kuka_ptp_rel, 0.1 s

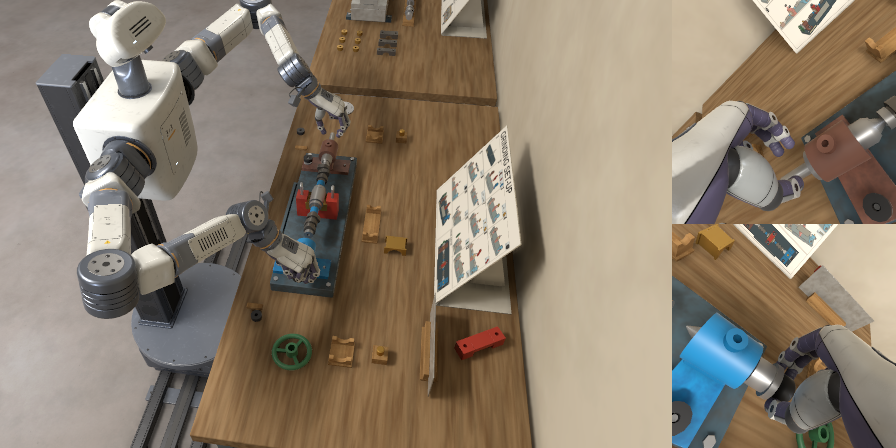R joints 114 67 -122 129 -126 64 -109, 490 -271 98, 0 -6 -100, 100 0 0, 25, tips 16 26 124, 23 67 125, 7 65 125, -10 42 56, -22 42 51. L joints 113 65 -113 129 60 -69 69, 493 249 137, 0 5 -100, -100 1 0, 30, tips 15 -24 124, 24 -70 125, 6 -69 125, -10 -40 66, -21 -39 59. Torso joints 637. Base. Camera 691 -1041 1145, -10 67 -74, 99 14 0

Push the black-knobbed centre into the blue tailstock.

R: PTP_REL {A1 -0.07, A2 -0.36, A3 0.15, A4 0.12, A5 -0.01, A6 0.23, A7 0.43}
R: GRIP(10.1)
L: GRIP(30.3)
